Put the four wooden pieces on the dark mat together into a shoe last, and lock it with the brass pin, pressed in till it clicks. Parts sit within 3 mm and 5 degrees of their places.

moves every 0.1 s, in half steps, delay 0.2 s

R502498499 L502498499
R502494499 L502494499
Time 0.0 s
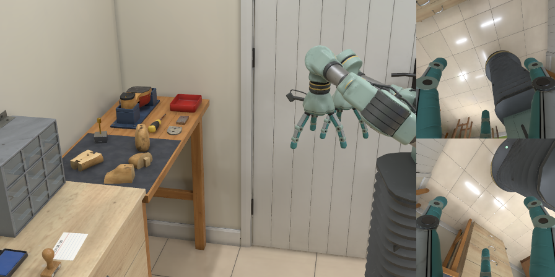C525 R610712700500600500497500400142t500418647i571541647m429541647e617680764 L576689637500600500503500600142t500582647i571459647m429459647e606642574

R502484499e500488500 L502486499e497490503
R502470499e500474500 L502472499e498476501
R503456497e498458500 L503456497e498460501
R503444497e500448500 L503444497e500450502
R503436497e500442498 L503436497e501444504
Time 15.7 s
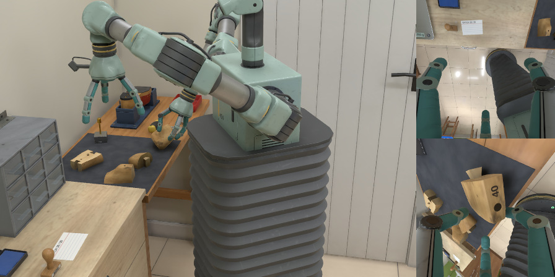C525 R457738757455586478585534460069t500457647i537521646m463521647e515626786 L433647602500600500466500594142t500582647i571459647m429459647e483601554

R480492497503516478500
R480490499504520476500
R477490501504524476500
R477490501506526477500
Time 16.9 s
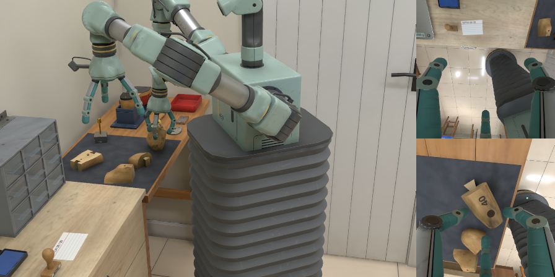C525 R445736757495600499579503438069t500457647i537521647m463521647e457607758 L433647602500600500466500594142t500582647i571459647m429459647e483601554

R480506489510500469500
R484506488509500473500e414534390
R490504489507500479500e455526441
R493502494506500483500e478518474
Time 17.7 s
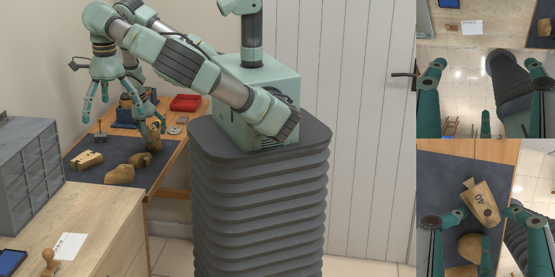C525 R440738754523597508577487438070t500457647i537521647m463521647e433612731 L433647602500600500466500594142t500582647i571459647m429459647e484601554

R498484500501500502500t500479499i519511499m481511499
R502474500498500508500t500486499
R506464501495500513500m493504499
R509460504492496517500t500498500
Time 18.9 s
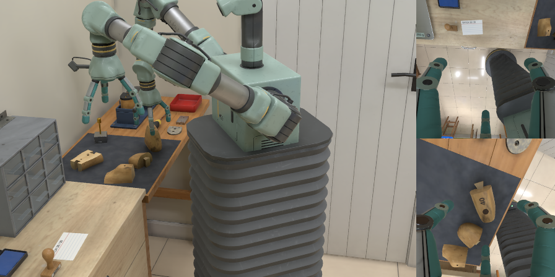C525 R442727759503600501593498464124t500430646i560535646m439535646e454600748 L433647602500600500466500594142t500582647i571459647m429459647e484601554

R511494513500456502500
R513496514500454500500
R515498516500456502500
R515498516500456500500
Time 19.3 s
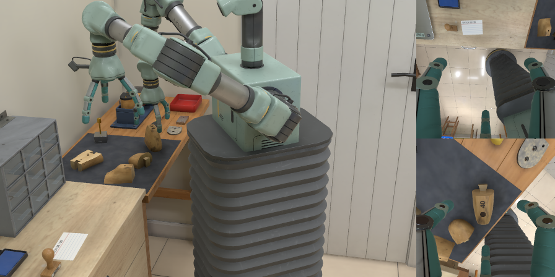C525 R443727761501600501599499486124t500430646i560535646m439535646e457599751 L433647602500600500466500594142t500582647i571459647m429459647e484601554

R513498516500456502500
R513498516500456500500
R511498515500458502500
R511498513500464500500
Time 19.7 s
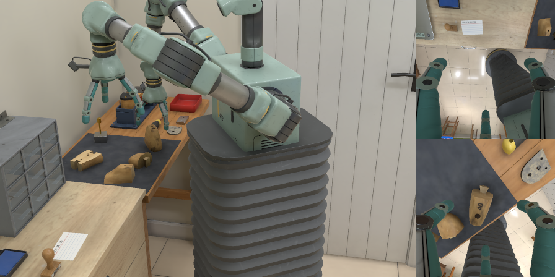C525 R445727764500600501599500513124t500430646i560535646m439535646e460599754 L433647602500600500466500594142t500582647i571459647m429459647e484601554

R510498509500474500500
R507498504500484500500
R506496501500492500500
hold
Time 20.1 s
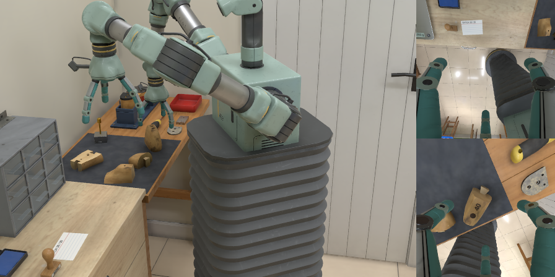C525 R447727766500600501594500533124t500430646i560535646m439535646e464600758 L433647602500600500466500594142t500582647i571459647m429459647e484601554

hold
hold
R502508500
R501524502
R501550502
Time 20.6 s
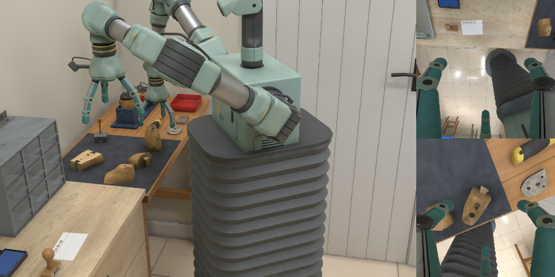C525 R447727766500600500594500535124t500430646i560535646m439535646e464600758 L433647602500600500466500594142t500582647i571459647m429459647e484601554

R502568500
R502578500
R504576499
R504560499500500502500
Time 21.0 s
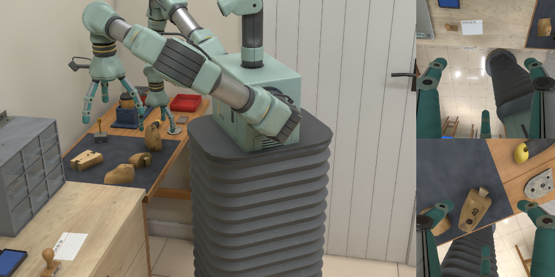C525 R447736767500600500594500535124t500430646i560535646m439535646e457609760 L433647602500600500466500594142t500582647i571459647m429459647e484601554

R504542499t500507500i496498500m504497500
R502524499i495497500m505497500
R502512499m505497500
Ri495497500m505497500
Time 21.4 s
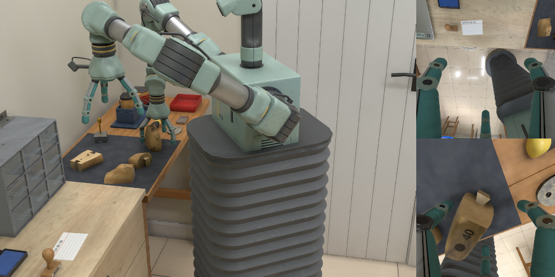C525 R447747767500600500594500534119t500433646i559534646m441534646e452618761 L433647602500600500466500594142t500582647i571459647m429459647e484601554

R502500499i495497500m505497500
Rt500501500i495497500m505497500
Rt500502500i495497500m505497500
Rt500503500i495497500m505497500
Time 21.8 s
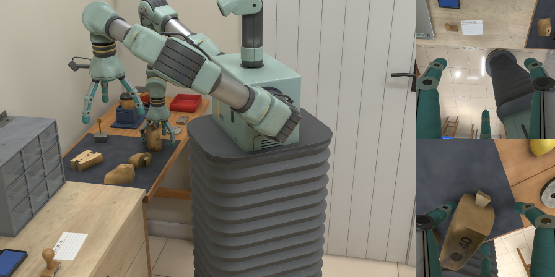C525 R447748767500600500594500534108t500437646i553531646m446531646e451619761 L433647602500600500466500594142t500582647i571459647m429459647e484601554

Rt500504500i495497500m505497500
Rt500504500i495497500m505497500
Rt500499500i495497500m505497500
Ri495497500m505497500
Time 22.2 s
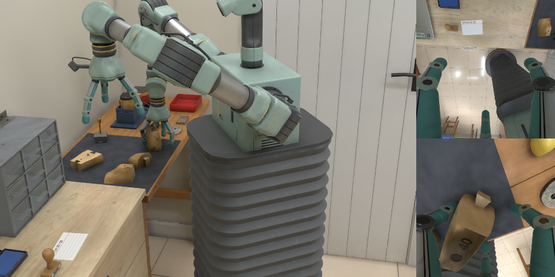C525 R447748767500600500594500535097t500439646i547527646m453527646e451619761 L433647602500600500466500594142t500582647i571459647m429459647e484601554

Ri495497500m505497500
Ri495497500m505498500
Ri496497500m505498500
Ri496498500m504498500
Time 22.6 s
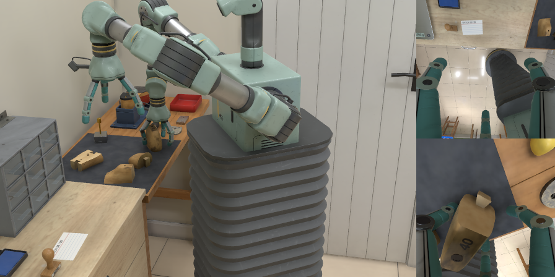C525 R447748767500600500594500534089t500438646i541524646m459524646e451619761 L433647602500600500466500594142t500582647i571459647m429459647e484601554

Ri496498500m504497500
Ri496498500m504497500
Ri496498500m504498500
Ri496498500m504498500
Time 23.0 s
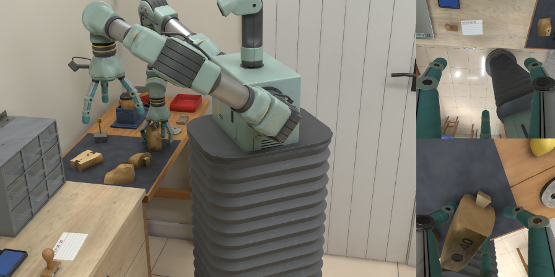C525 R447748767500600500594500534082t500438646i537521646m463521646e451619761 L433647602500600500466500594142t500582647i571459647m429459647e484601554

Ri496498500m504498500
Ri496498500m504498500
Ri496498500m504498500
Ri496498500m504498500
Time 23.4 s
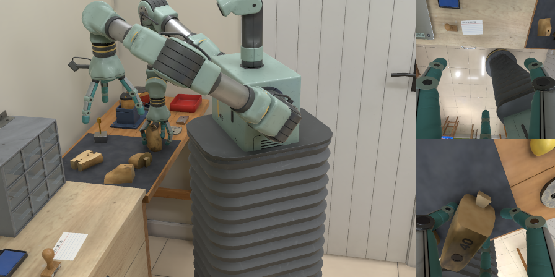C525 R447748767500600500594500534075t500438646i533519646m468519646e451619761 L433647602500600500466500594142t500582647i571459647m429459647e484601554

Ri496497500m504498500
Ri496497500m504498500
Ri496498500m503498500
Ri496498500m503498500
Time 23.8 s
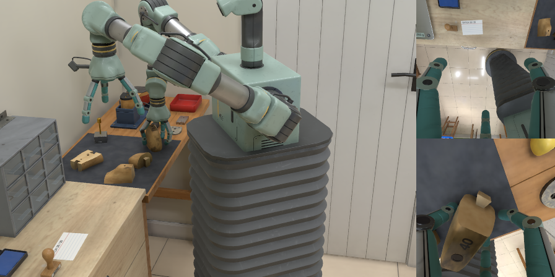C525 R447748767500600500594500534069t500438646i528516646m472516646e451619761 L433647602500600500466500594142t500582647i571459647m429459647e484601554

Ri496498500m503498500
Ri496498500m503498500
Ri496498500m503498500
Ri496498500m503498500
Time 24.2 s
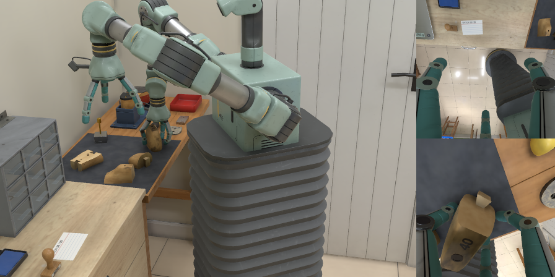C525 R447748767500600500594500534062t500438646i524514646m476514646e451619761 L433647602500600500466500594142t500582647i571459647m429459647e484601554

Ri496498500m503498500
Ri496497500m503498500
Ri496497500m503498500
Ri496497500m503498500
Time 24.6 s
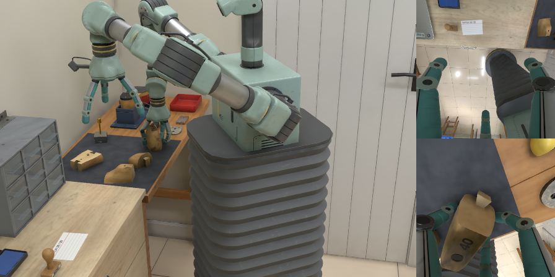C525 R447748767500600500594500534057t500438646i520512646m479512646e451619761 L433647602500600500466500594142t500582647i571459647m429459647e484601554

Ri496498500m504498500
Ri496498500m504498500
Ri496497500m504498500
Ri496497500m504498500
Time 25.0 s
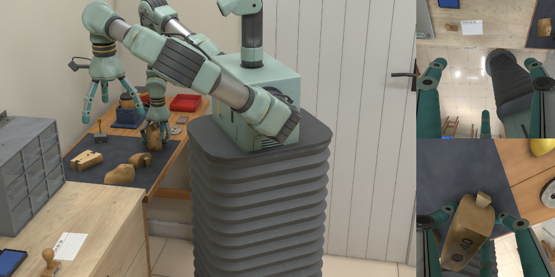C525 R447748767500600500594500534050t500438646i515509647m483510646e451619761 L433647602500600500466500594142t500582647i571459647m429459647e484601554

Ri495497500m504498500
Ri495497499m504498500
Ri495497499m504498500
Ri495497499m504497500
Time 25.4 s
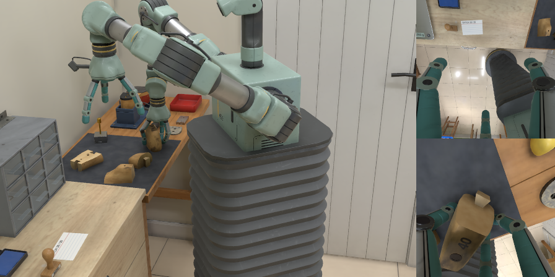C525 R447748767500600500594500534045t500438646i511507647m487508646e451619761 L433647602500600500466500594142t500582647i571459647m429459647e484601554

Ri496497500m504497500
Ri496497500m504497500
Rm504498500
Rm505497499
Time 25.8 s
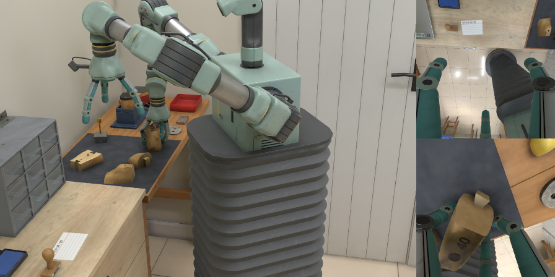C525 R447748767500600500594500535038t500437646i506505647m491505647e451619761 L433647602500600500466500594142t500582647i571459647m429459647e484601554

Rt500515500i490493493m510495494
Rt500525499i479487484m520489485
Rt500534497i471482474m527485476
hold
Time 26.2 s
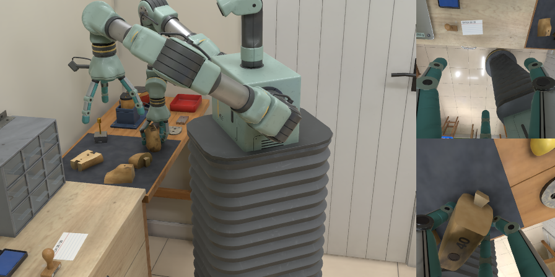C525 R447748767500600500594500535035t500439646i505504647m493504647e451619761 L433647602500600500466500594142t500582647i571459647m429459647e484601554

Rt500532496i471482475m527484477
hold
hold
R502484499
R499468496
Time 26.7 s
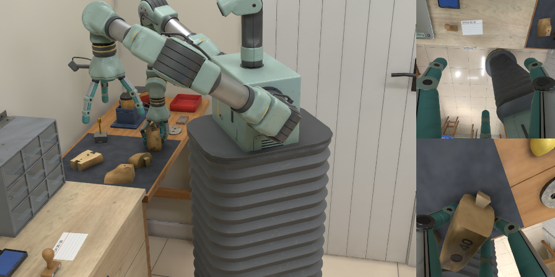C525 R447748767500600500594500534032t500441646i504505647m494504646e451619761 L433647602500600500466500594142t500582647i571459647m429459647e484601554

R485452486500506500500
R466446471500512500500
R440452450500522500500
R420466433500530500500
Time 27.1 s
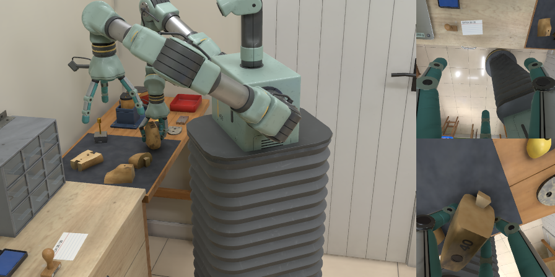C525 R444742765500600500595500532033t500442646i504505647m494505646e452613759 L433647602500600500466500594142t500582647i571459647m429459647e484601554

R408478422500536500500
R403482418500538502500
R402482420500536502500
R402482420498536501500
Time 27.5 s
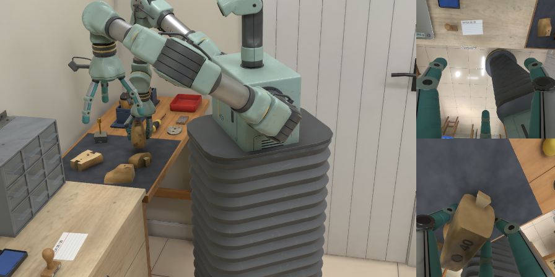C525 R429738753500600501599500513033t500442646i504505647m494505646e444610747 L433648602500600500466500594142t500582647i571459647m429459647e484601554

R402482420498536501500
R403482418500538502500
R403484418500538502500e457514432
R403484418500538500500e465520448
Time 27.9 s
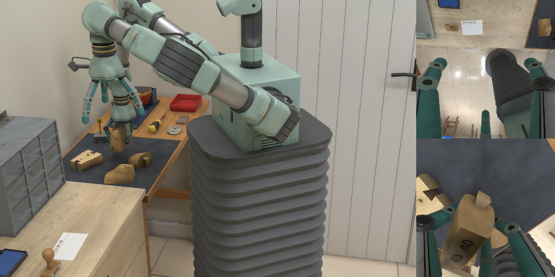C525 R412736739500600500600500491033t500442646i504505647m494505646e436610734 L433647602500600500466500594142t500582647i571459647m429459647e484601554

R402484420500536502500e471528468
R404484423500536502500e473534477
R404490421500536502500e470544480
R406498421500538502500e464558479
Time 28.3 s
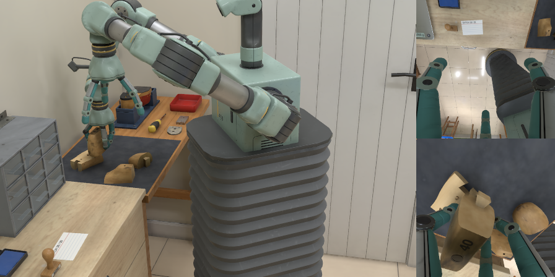C525 R397734727501600500596500472033t500442646i504505647m494505646e432612727 L433648602500600500466500594142t500582647i571459647m429459647e484601554

R413506427500534502500e462566478
R423512436500530502500e466566479
R446514454500522502500e471560485
R468516471500514502500e480546489
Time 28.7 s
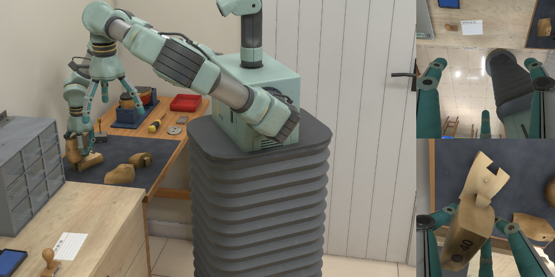C525 R379735712500600500587500451033t500442646i504505647m494505646e426623723 L433647602500600500466500594142t500582647i571459647m429459647e484601554

R487510486e487530493
Re493518496
hold
hold
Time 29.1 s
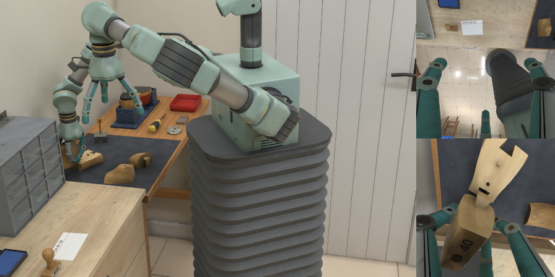C525 R375738709500600500584500445033t500442646i504505647m494505646e423628722 L433647602500600500466500594142t500582647i571459647m429459647e484601554

hold
hold
R502492499 L502502499
Re500508498 L504508499e495512503
Re502510499 L504518499e495522503
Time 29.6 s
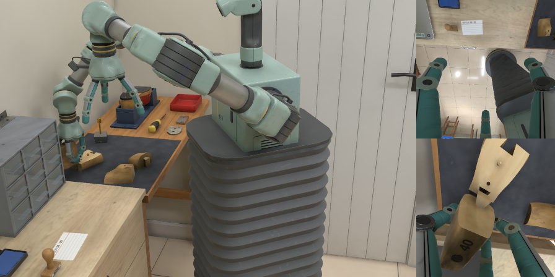C525 R375738709500600500584500445033t500442646i504505647m494505646e423628722 L433647602500600500466500594142t500582647i571459647m429459647e484601554

Re504516499 L504526499e497532503
Re506518500 L505532497e497538503
Re508520500 L505538497e497544503
Re510522500 L504542499e497548503
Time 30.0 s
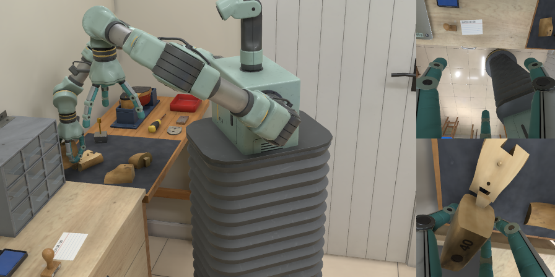C525 R375738709500600500584500445033t500442646i504505647m494505646e424629722 L433651602500600500466500594142t500582647i571459647m429459647e484604554

Re512524501 L504546499e495552505
Re512524501 L504548499e495554505
Re512526501 L504548499e495554503
Re512526501 L504546499e495552503
